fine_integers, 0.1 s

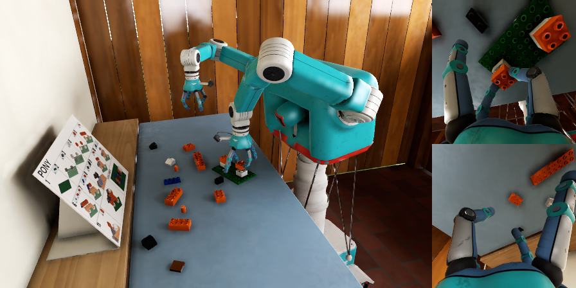R 397 -344 200, 0 0 -100, 100 -1 0, 45, tips 0 -29 123, 96 0 109, 0 29 123, -96 0 109. L 339 5 61, 1 -1 -100, 30 -95 1, 25, tips 0 19 122, 76 0 122, 0 -19 122, -75 0 122. Base. Camera 796 959 651, -32 -84 -43, -92 38 -5
39669,-34385,19968,22252,22132,-41,4517,0,-2940,12307,9631,0,10851,0,2917,12310,-9611,0,10864,33886,465,6111,30961,4703,106,2504,0,1914,12241,7642,0,12170,0,-1930,12226,-7509,0,12183,0,0,0

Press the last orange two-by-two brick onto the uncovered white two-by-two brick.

39671,-34387,19968,22254,22131,-40,4503,0,-2893,12318,9584,0,10908,0,2884,12298,-9638,0,10839,33974,478,5944,30950,4740,108,1024,0,-344,10868,7607,0,12186,0,1188,10163,-7534,0,12168,0,-1,5
